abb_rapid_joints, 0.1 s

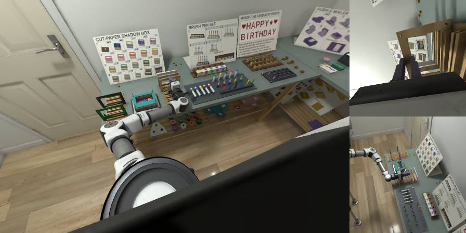R joints -29 65 105 100 30 -76 -10, 872 -217 100, 100 -2 0, 0 0 -100, 15. Torso joints 664. Base. Camera 238 -24 638, 54 -19 -82, -33 -94 0
MoveAbsJ [-28.6,64.7,105.4,99.7,30.3,-75.9,-10.0], vmax, fine, tool0;
g_MoveTo 14.9;
Set_torso [663.6];
Set_base [0.0,0.0,0.0];

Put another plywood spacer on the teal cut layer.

MoveAbsJ [-31.1,67.3,102.3,105.2,21.8,-75.1,-4.5], vmax, fine, tool0;
g_MoveTo 0.0;
